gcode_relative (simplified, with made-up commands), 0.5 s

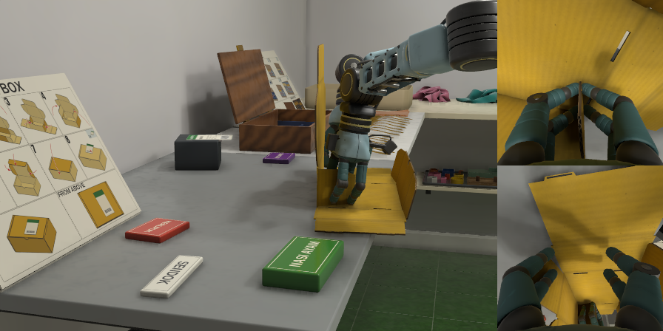R 612 -181 838, 0 31 -95, -100 -2 0, 72, tips 18 -44 131, 19 44 131, -19 44 131, -19 -44 131. L 575 93 818, 15 6 -99, -45 89 -1, 0, tips 18 7 127, 19 -6 127, -19 -3 126, -19 10 127. Base. Camera 372 1392 1139, 28 -94 -19, -96 -29 -1

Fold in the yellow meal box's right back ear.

T1 G91 G1 X-59.5 Y17.9 Z-1.4 A-2.6 B-5.1 C0.0 S86.0
T1 M100 (thumb) 0.0 -5.8 0.0
T1 M100 (index) 0.0 6.0 -0.1
T1 M100 (middle) 0.0 6.1 0.5
T1 M100 (ring) 0.0 -9.3 -0.4
T2 G91 G1 X-0.2 Y-0.4 Z0.2
